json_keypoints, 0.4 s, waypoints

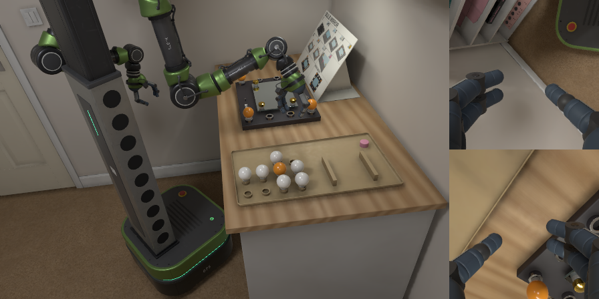R 391 -468 920, 0 1 -100, -11 99 1, 48, tips 0 -33 146, 12 32 146, -12 32 146. L 164 219 842, 39 0 -92, -92 0 -39, 46, tips 0 32 145, 12 -31 147, -12 -30 147. Base. Camera -439 -1171 1594, 46 65 -61, 75 -65 -12
{"right": {"points": [391.4, -469.6, 1040.3, 394.6, -502.3, 919.9, 387.1, -434.4, 920.7], "thumb": [0.0, -33.2, 145.6], "index": [11.5, 32.3, 146.2], "middle": [-11.5, 32.0, 146.2]}, "left": {"points": [117.3, 219.5, 952.4, 133.8, 219.4, 829.1, 194.2, 219.3, 854.7], "thumb": [0.0, 32.1, 145.5], "index": [11.5, -30.6, 146.6], "middle": [-11.5, -30.5, 146.8]}, "base": [0.0, 0.0, 0.000]}

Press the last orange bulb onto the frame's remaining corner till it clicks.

{"right": {"points": [298.6, -578.7, 1039.7, 300.6, -613.0, 919.7, 295.1, -544.6, 919.7], "thumb": [0.0, -33.4, 145.0], "index": [11.5, 33.0, 146.4], "middle": [-11.5, 32.7, 146.4]}, "left": {"points": [117.0, 219.4, 952.3, 133.6, 219.4, 829.0, 194.1, 219.3, 854.7], "thumb": [0.0, 32.8, 145.9], "middle": [-11.5, -30.9, 146.5]}, "base": [0.1, 0.0, 0.000]}
